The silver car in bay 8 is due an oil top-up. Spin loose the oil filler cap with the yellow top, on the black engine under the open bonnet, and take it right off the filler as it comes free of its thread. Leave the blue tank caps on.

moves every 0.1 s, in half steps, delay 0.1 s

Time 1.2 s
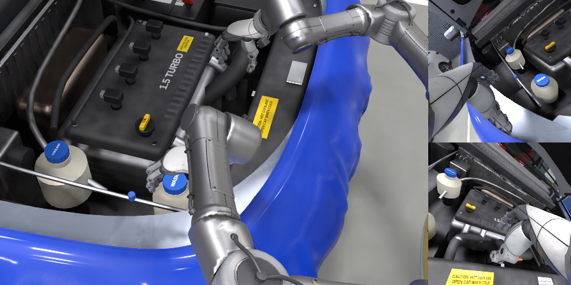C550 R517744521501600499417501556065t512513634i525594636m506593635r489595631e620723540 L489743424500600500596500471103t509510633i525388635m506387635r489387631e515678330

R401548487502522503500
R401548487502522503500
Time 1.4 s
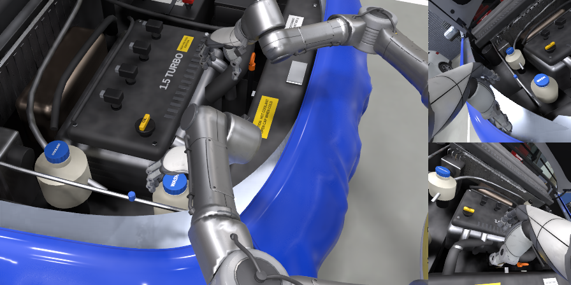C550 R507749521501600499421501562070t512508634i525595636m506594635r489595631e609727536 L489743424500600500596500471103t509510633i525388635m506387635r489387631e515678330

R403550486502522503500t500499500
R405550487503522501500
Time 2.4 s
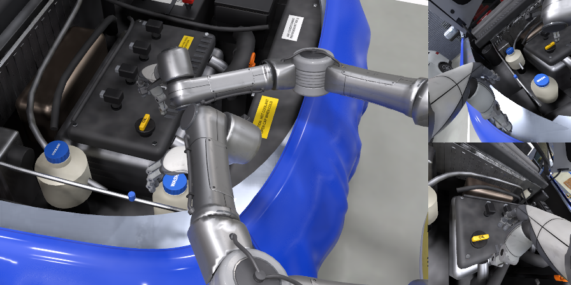C550 R463775516501600499447501585071t511507634i525595636m506595635r489595631e567735505 L489743424500600500596500471103t509510633i525388635m506387635r489387631e515678330

R465524495502510503500
R485510494
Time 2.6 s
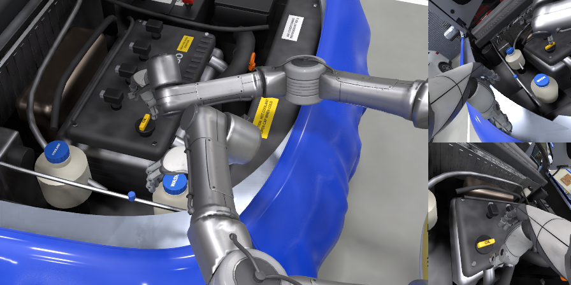C550 R458778516501600499452501588071t511507634i525595636m506595635r489595631e562734497 L489743424500600500596500471103t509510633i525388635m506387635r489387631e515678330

hold
hold
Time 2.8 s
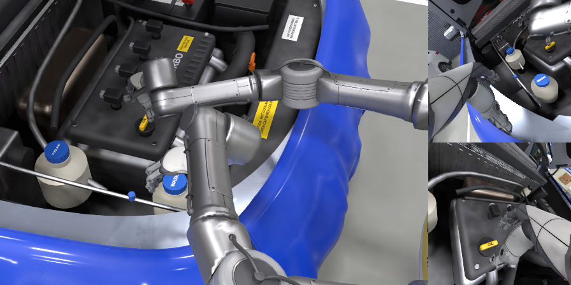C550 R456779516500600500452500588071t511507634i525595636m506595635r489595631e560734494 L489743424500600500596500471103t509510633i525388635m506387635r489387631e515678330

hold
hold
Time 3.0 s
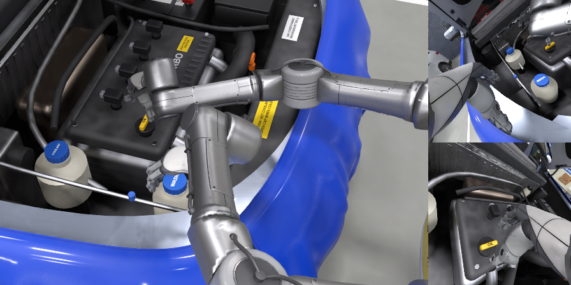C550 R457779516500600500452500588071t511507634i525595636m506595635r489595631e560734494 L489743424500600500596500471103t509510633i525388635m506387635r489387631e515678330

hold
R505496497
hold
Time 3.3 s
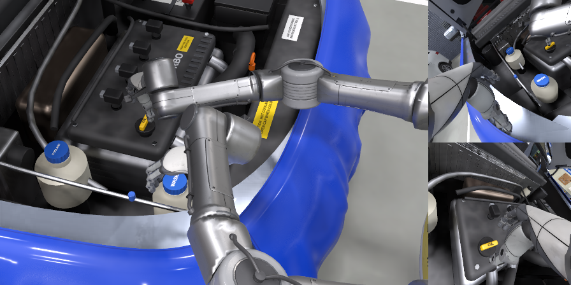C550 R456779516500600500452500588071t511507634i525595636m506595635r489595631e560734494 L489743424500600500596500471103t509510633i525388635m506387635r489387631e515678330

hold
hold
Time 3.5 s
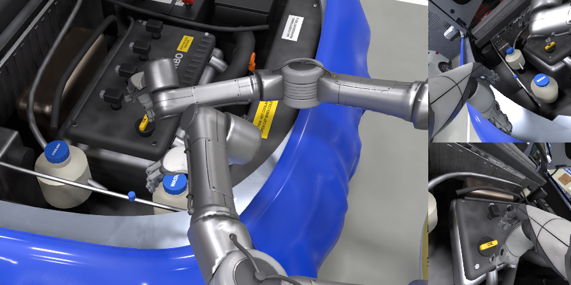C550 R457779516499600500452500588071t511507634i525595636m506595635r489595631e560735494 L489743424500600500596500471103t509510633i525388635m506387635r489387631e515678330

R505514497t500502500i500499500m500498500r500498500
R505532497500502500500t500504500m500499500
R506546499t501513500i500494500m500496500
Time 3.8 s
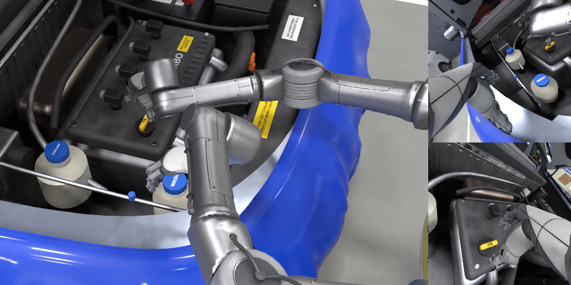C550 R457780516499600500452500588071t512507634i525595636m506594635r489595631e560735494 L489743424500600500596500471103t509510633i525388635m506387635r489387631e515678330

R506550499500502500500t500501500i500499500m500499500
R506552499500502500500
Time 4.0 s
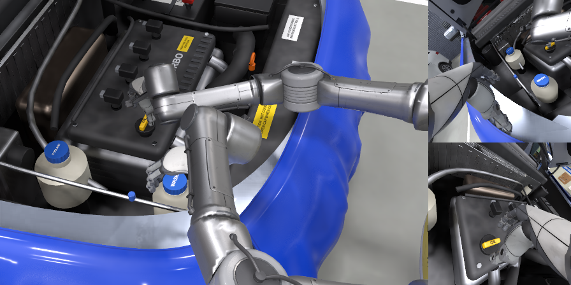C550 R457786516500600500453500588061t513514634i525591636m506592635r489593631e560739493 L489743424500600500596500471103t509510633i525388635m506387635r489387631e515678330

R505546497t500499500i500499500m500499500r500498500
R503530498t501506500i500494500m500495500r500495500
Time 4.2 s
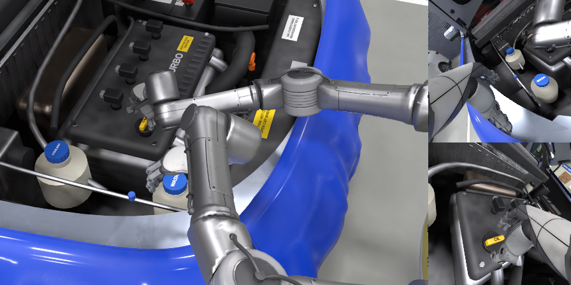C550 R457790516500600500454500589064t512512634i525592636m506592635r489593631e560740492 L489743424500600500596500471103t509510633i525388635m506387635r489387631e515678330

R503516498t502510500i500491500m500491500r500492500
Rt501504500i500490500m500489500r500490500
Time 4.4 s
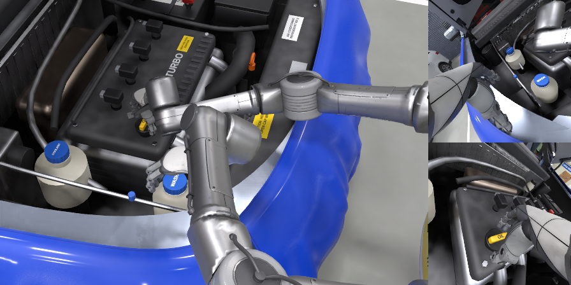C550 R457794516500600500454500589061t512513634i525590636m506591635r489591631e560742491 L489743424500600500596500471103t509510633i525388635m506387635r489387631e515678330

Rt500498500i500500499m500495500r500495500
Rt501515498i499492499m500497499r500496500
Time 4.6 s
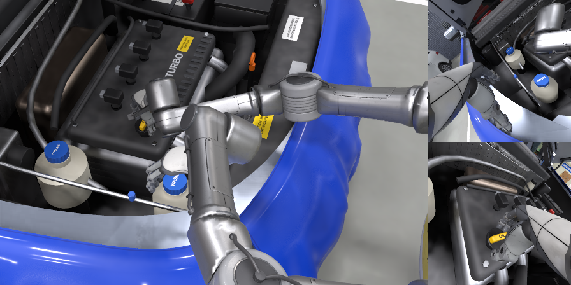C550 R457795516500600500454500589053t513517634i525586636m507585636r489584631e560742490 L489743424500600500596500471103t509510633i525388635m506387635r489387631e515678330

Rt503533492i499483497m500493498
Rt505546485i498475495m500488497
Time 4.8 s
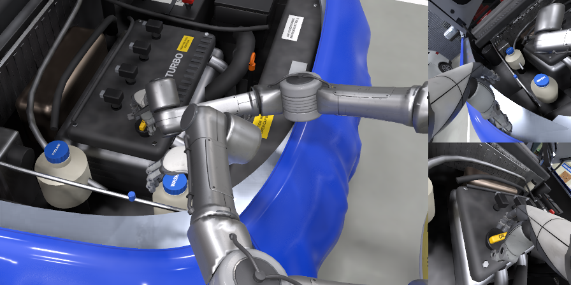C550 R457795516500600500454500589052t513518634i525585635m507585635r489583631e560742490 L489743424500600500596500471103t509510633i525388635m506387635r489387631e515678330

R503496498500494500500t504543485
R502498499500462500500t505544485i497472494m499484496r500497500
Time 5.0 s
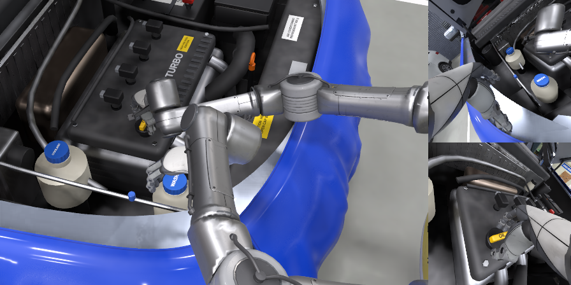C550 R457795516500600500453500588049t514520634i525585635m507586635r489582631e560742491 L489743424500600500596500471103t509510633i525388635m506387635r489387631e515678330

R502498499500426500500t505544485e542502566
R504498500500400500500t504542485m500485496
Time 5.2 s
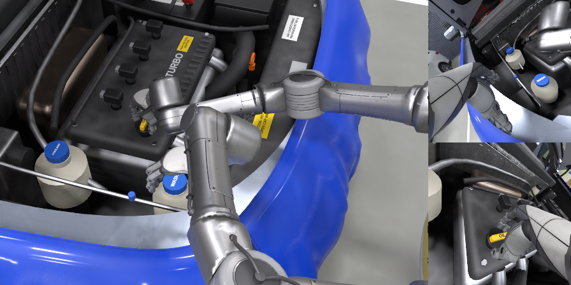C550 R457795516500600501440500580049t514520634i524586635m505585635r489580631e562743493 L489743424500600500596500471103t509510633i525388635m506387635r489387631e515678330

R504498500497390499500t503539488i499474495m501486497
R502498499497392499500t503535490i500477496m501487497
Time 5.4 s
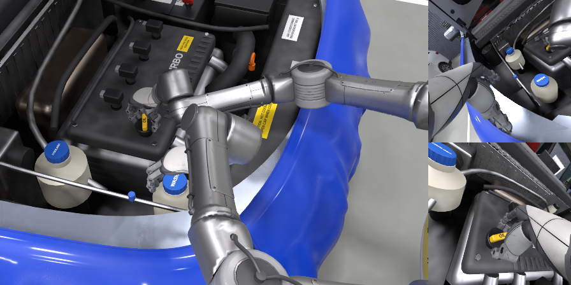C550 R458795516500600501415500553049t514520634i524586635m505585635r489579631e568742502 L489743424500600500596500471103t509510633i525388635m506387635r489387631e515678330

R501498497498402501500t501525494i500483497m500490498
R502498496499432503500t500509499i499495500m500497500
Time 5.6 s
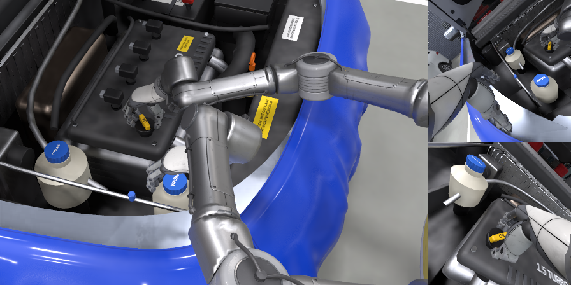C550 R458795516501600501402501519050t513520634i525585636m506585635r489579631e571740507 L489743424500600500596500471103t509510633i525388635m506387635r489387631e515678330

R502496495498464501500t500501500i499501500m499500500
R502496495498486501500t500501500m500501500r500501500
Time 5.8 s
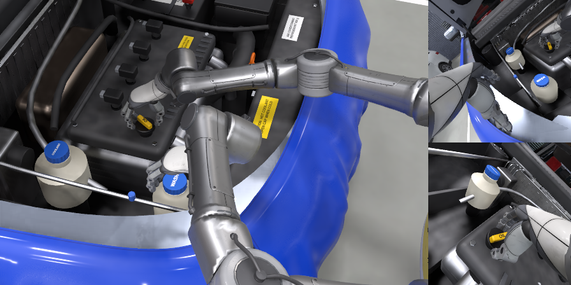C550 R457795516500600501400500498051t513518634i524586636m506586636r489579631e571738508 L489743424500600500596500471103t509510633i525388635m506387635r489387631e515678330

R502498496498502501500t500501500i500501500m500501500r500502500
R503498498500538500500t500501500i500502500m500502500
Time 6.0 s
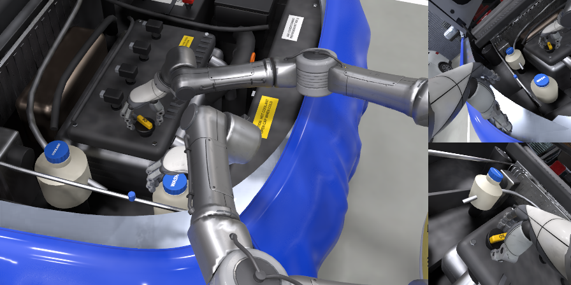C550 R457795516499600500400499494054t513517634i524587636m505586636r489579631e570738507 L489743424500600500596500471103t509510633i525388635m506387635r489387631e515678330

R503498498499574498500t500499499i500504500m500503500r500504500
R502498496500600500500t499494499i500506500m500507500r500509500e484520472
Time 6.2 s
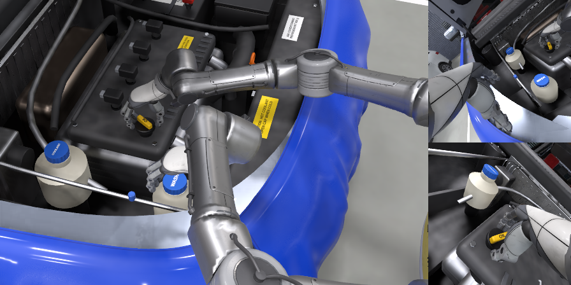C550 R458795516500600500401500511055t513516634i524588636m506588636r489581631e571739508 L489743424500600500596500471103t509510633i525388635m506387635r489387631e515678330

R502498496503610501500t498490499i500508500m501509500r500512500
R500496496503608501500t499493500m501506500
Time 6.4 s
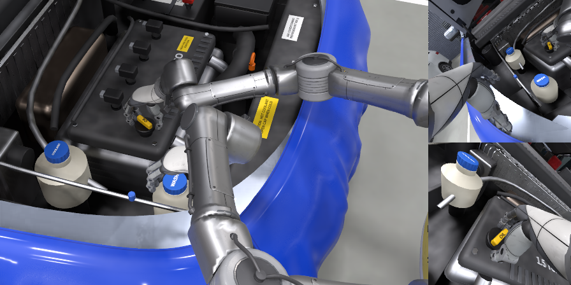C550 R458795516500600499411501546062t513514633i524592636m506592636r489586631e571741507 L489743424500600500596500471103t509510633i525388635m506387635r489387631e515678330

R501496497503596501500t501504501i501498500m501497500r500496500
R502496496503568501500t502510501i501492500m500491500r500491500
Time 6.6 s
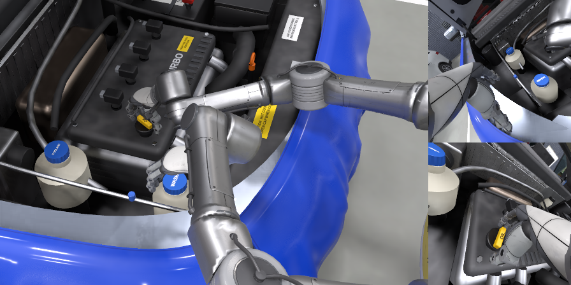C550 R457795516500600499434501575071t512508633i524596636m506596636r489592631e566742500 L489743424500600500596500471103t509510633i525388635m506387635r489387631e515678330

R505496497504538500500t502512501i500489500m500488500r500489500
R506496499t501504500i500489500m500488500r500496500
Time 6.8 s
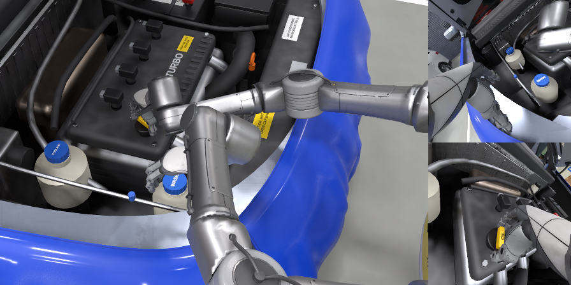C550 R457795516499600499451500587058t513516634i525590636m506589636r489585632e562742493 L489743424500600500596500471103t509510633i525388635m506387635r489387631e515678330

R504496500502504499500t500498500i500495500m500499500r500497500
Rt501515497i499493499m500496498r500500499
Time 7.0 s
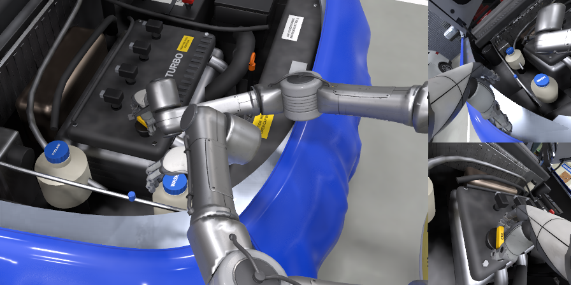C550 R457795516500600500454500589053t513517634i525586636m507585636r489582632e560742491 L489743424500600500596500471103t509510633i525388635m506387635r489387631e515678330

R504496495500494500500t503533491i498485497m500492497
R503496498500462500500t505546484i498477494m500487496r500501500e520500535
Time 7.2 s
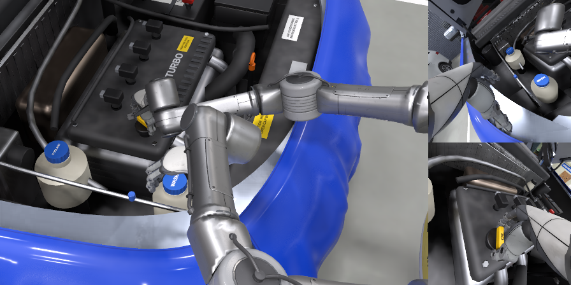C550 R457795516500600500454500589051t513518634i525586636m507586635r489581631e560742491 L489743424500600500596500471103t509510633i525388635m506387635r489387631e515678330

R502496499500426500500t504543486i498475495
R503496501498400501500t505543485i498473494m500484496r500498501
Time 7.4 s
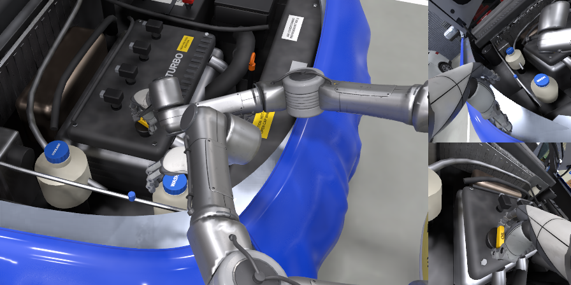C550 R458795516500600501440500580049t514520634i525586635m507586635r489582631e562742494 L489743424500600500596500471103t509510633i525388635m506387635r489387631e515678330

R502496499498390501500t504543484r500497500
R502496499498392501500t504541486
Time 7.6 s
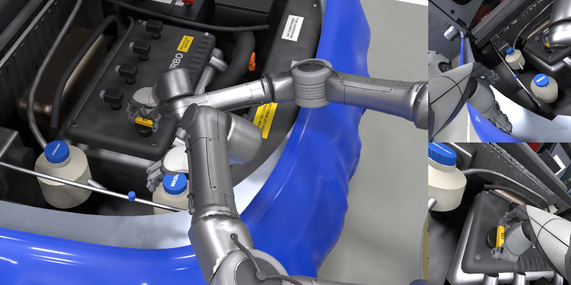C550 R458795516501600501410500544049t514521634i525586635m507586635r489580632e570741505 L489743424500600500596500471103t509510633i525388635m506387635r489387631e515678330

R501496497498404501500t502531492i499481497m500489498r500499500
R500494496498434501500t501511498i500493499m500496499r500501500
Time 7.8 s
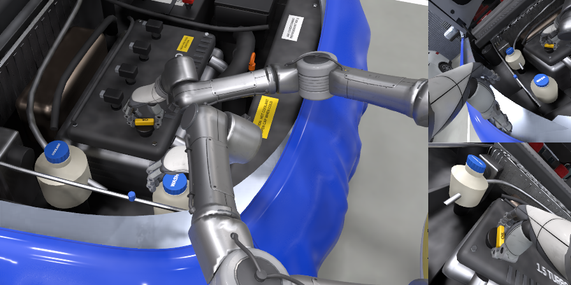C550 R458795516501600501401501511049t514520634i525586635m507586635r489579631e571739508 L489743424500600500596500471103t509510633i525388635m506387635r489387631e515678330

R502494495499464503500t500500499i500501500m500501500r500502500
R502494495498486501500t500500499r500502500
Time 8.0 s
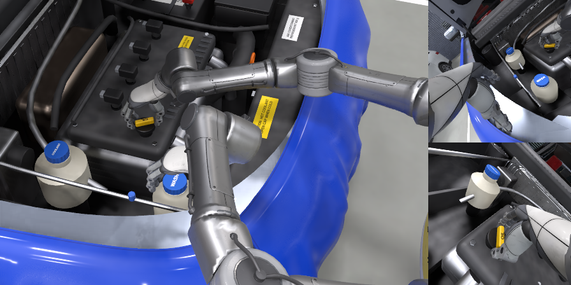C550 R458795516500600501400500498051t513519634i525586635m506586635r489580631e571738508 L489743424500600500596500471103t509510633i525388635m506387635r489387631e515678330

R502496495498502501500t500501500i500501500m500501500r500502500e492492493
R502496496500536500500t500501500i500501500m500501500r500502500e499502498
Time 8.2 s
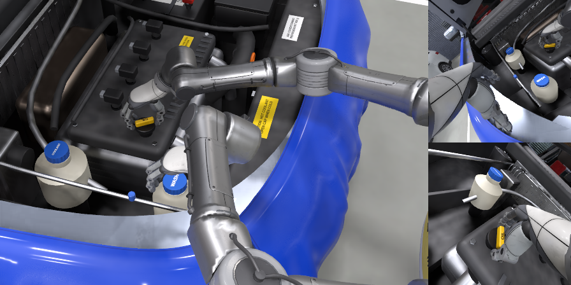C550 R457795516500600500400500495054t513517633i525587635m506587635r489581631e570737508 L489743424500600500596500471103t509510633i525388635m506387635r489387631e515678330

R505496497500570500500t500499500i500503500m500503500r500504500
R504498495500596500500t499494500i500507500m500507500r500509500
